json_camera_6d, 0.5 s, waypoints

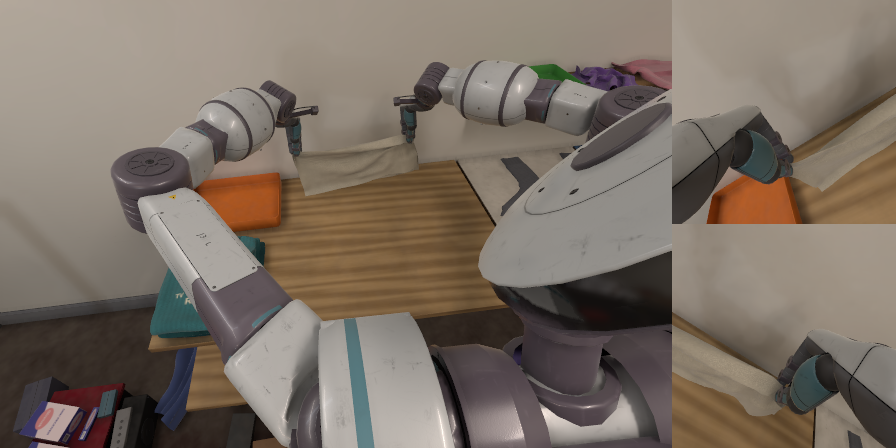R 244 -300 1169, 7 70 71, -11 -70 70, 0, tips 21 45 153, 30 62 155, 6 59 152. L -132 -250 1148, 7 70 71, 10 70 -71, 0, tips 22 -49 154, 31 -65 156, 7 -59 153. Base. Camera 1660, -6 -71 -71
{"right": {"position": [0.244, -0.300, 1.169], "rotation": [-0.991, 0.132, -0.029, -0.114, -0.700, 0.705], "gripper": 0.000, "thumb": [0.021, 0.045, 0.153], "index": [0.030, 0.062, 0.155], "middle": [0.006, 0.059, 0.152]}, "left": {"position": [-0.132, -0.250, 1.148], "rotation": [0.993, -0.117, 0.021, 0.097, 0.701, -0.707], "gripper": 0.000, "thumb": [0.022, -0.049, 0.154], "index": [0.031, -0.065, 0.156], "middle": [0.007, -0.059, 0.153]}, "base": [0.000, 0.000, 0.000]}

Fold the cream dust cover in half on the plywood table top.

{"right": {"position": [0.244, -0.298, 1.170], "rotation": [-0.992, 0.124, -0.029, -0.108, -0.698, 0.708], "gripper": 0.000, "thumb": [0.026, 0.084, 0.135], "index": [0.028, 0.036, 0.142], "middle": [0.007, 0.051, 0.147]}, "left": {"position": [-0.132, -0.248, 1.149], "rotation": [0.993, -0.121, 0.017, 0.098, 0.707, -0.700], "gripper": 0.001, "thumb": [0.027, -0.090, 0.134], "index": [0.028, -0.035, 0.142], "middle": [0.007, -0.051, 0.148]}, "base": [-0.001, 0.000, 0.001]}
